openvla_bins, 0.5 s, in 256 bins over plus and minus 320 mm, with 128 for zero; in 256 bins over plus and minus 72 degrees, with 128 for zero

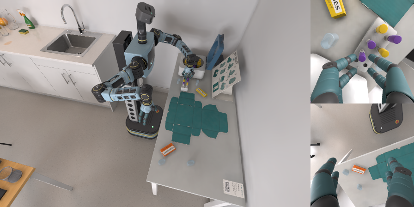R -46 75 984, 1 61 79, 56 -65 50, 112, tips 19 -66 131, 19 66 131, -19 66 131, -19 -66 131. L 315 -259 1478, 0 62 79, -95 25 -19, 25, tips 19 21 131, 19 -21 131, -19 -20 131, -19 21 131. Base. Camera 1094, -1 -61 -79

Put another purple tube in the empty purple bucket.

128 128 128 128 128 128 255 128 128 128 128 128 128 128 128 128 128 128 128 128 128 128 128 128 128 0 128 124 128 128 132 128 128 131 128 128 125 128 128 128 128
